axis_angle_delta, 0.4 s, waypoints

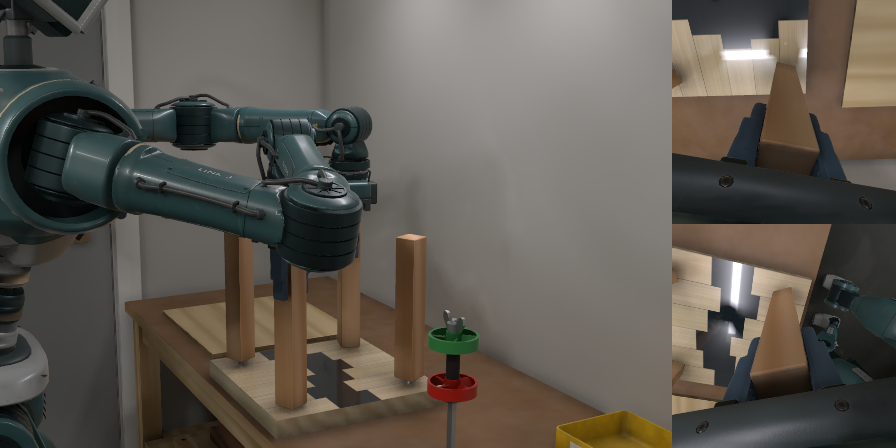R 355 -165 206, 0 0 -100, -90 -44 0, 34. L 554 38 203, 0 0 -100, 25 97 0, 34. Base. Camera -153 -1319 549, 44 88 -20, 89 -45 0

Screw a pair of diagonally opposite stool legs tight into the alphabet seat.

right position: -0.2 0.2 0.0; rotation: -0.02 -0.01 1.00 28.9; gripper: 5.8
left position: 0.0 0.0 0.0; rotation: 0.00 0.00 1.00 28.7; gripper: 5.8
base: 0.0 0.0 0.0
